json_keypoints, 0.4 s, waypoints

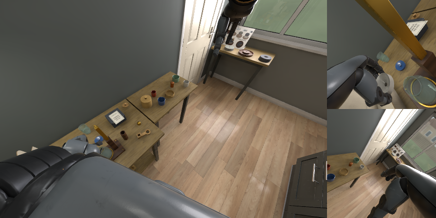R 606 4 1408, 0 0 -100, 100 0 0, 96, tips 17 -13 122, 29 106 124, 6 107 125, -18 107 121. L 159 521 951, -17 15 -97, -53 -85 -3, 48, tips 17 -10 124, 26 -76 125, 6 -73 124, -13 -42 57. Base. Head 22 51. Camera 121 28 1578, 58 23 -78, 37 -93 0
{"right": {"points": [606.4, 3.7, 1527.7, 548.4, 3.6, 1407.7, 664.4, 3.6, 1407.7], "thumb": [16.8, -12.7, 121.9], "index": [29.1, 105.9, 123.5], "middle": [5.6, 107.0, 124.6], "ring": [-18.0, 106.8, 121.1]}, "left": {"points": [179.7, 503.7, 1067.9, 140.7, 492.4, 949.9, 176.9, 550.1, 952.1], "thumb": [17.0, -9.9, 123.6], "index": [26.2, -75.6, 124.5], "middle": [5.6, -73.4, 124.3], "ring": [-13.5, -42.0, 57.0]}, "base": [0.0, 0.0, 0.000], "head": [0.380, 0.894]}

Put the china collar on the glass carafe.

{"right": {"points": [606.5, 3.5, 1527.2, 548.4, 3.5, 1407.2, 664.4, 3.5, 1407.2]}, "left": {"points": [204.1, 463.8, 1052.1, 169.3, 458.6, 934.3, 198.9, 503.1, 935.8], "thumb": [17.9, -30.1, 121.0], "index": [25.2, -65.4, 122.8], "middle": [5.6, -63.3, 121.6], "ring": [-13.3, -41.6, 57.2]}}
